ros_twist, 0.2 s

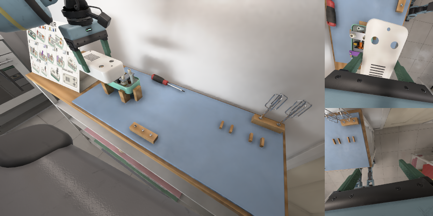R 417 -349 298, 0 0 -100, 0 -100 0, 110. L 465 413 206, 0 -1 -100, -99 16 0, 84. Base. Head 25 48. Camera 186 34 427, 61 28 -74, 42 -91 0

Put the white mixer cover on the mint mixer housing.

right_twist: {linear: {x: 0.000, y: 0.000, z: 0.000}, angular: {x: 0.00, y: 0.00, z: 0.00}}
right_gripper: {position: 0.110}
left_twist: {linear: {x: -0.006, y: 0.047, z: -0.075}, angular: {x: -0.01, y: -0.01, z: 0.14}}
left_gripper: {position: 0.078}
cmd_vel: {linear: {x: 0.000, y: 0.000}, angular: {z: 0.00}}
head: {pan: 0.00, tilt: 0.00}
